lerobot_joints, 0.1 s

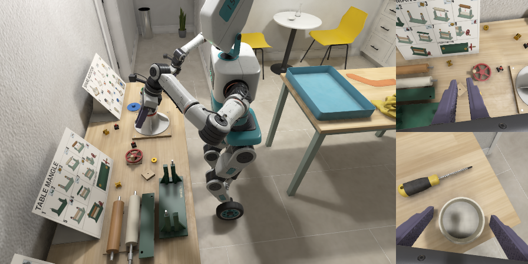R joints 84 87 -102 127 -124 69 76, 405 -423 851, 34 -19 -92, -47 -88 1, 116. L joints 122 63 -95 115 -89 92 58, 481 301 1111, 44 6 -90, 13 -99 -1, 19. Torso joints 350. Base. Camera 269 1071 1791, -4 -72 -69, -100 5 1
{"right_j1.pos": 83.9, "right_j2.pos": 87.1, "right_j3.pos": -101.9, "right_j4.pos": 126.6, "right_j5.pos": -124.4, "right_j6.pos": 69.1, "right_j7.pos": 76.1, "right_grip.pos": 90, "left_j1.pos": 122.1, "left_j2.pos": 62.9, "left_j3.pos": -95.0, "left_j4.pos": 114.8, "left_j5.pos": -89.5, "left_j6.pos": 92.2, "left_j7.pos": 58.4, "left_grip.pos": 15, "t1.pos": 349.9, "forward.pos": 0.0, "left.pos": 0.0, "turn_left.pos": 0.0}

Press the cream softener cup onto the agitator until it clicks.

{"right_j1.pos": 81.4, "right_j2.pos": 85.8, "right_j3.pos": -103.3, "right_j4.pos": 125.4, "right_j5.pos": -127.4, "right_j6.pos": 66.4, "right_j7.pos": 78.1, "right_grip.pos": 90, "left_j1.pos": 122.1, "left_j2.pos": 62.9, "left_j3.pos": -95.0, "left_j4.pos": 114.8, "left_j5.pos": -89.5, "left_j6.pos": 92.2, "left_j7.pos": 58.3, "left_grip.pos": 15, "t1.pos": 349.9, "forward.pos": 0.0, "left.pos": 0.0, "turn_left.pos": 0.0}
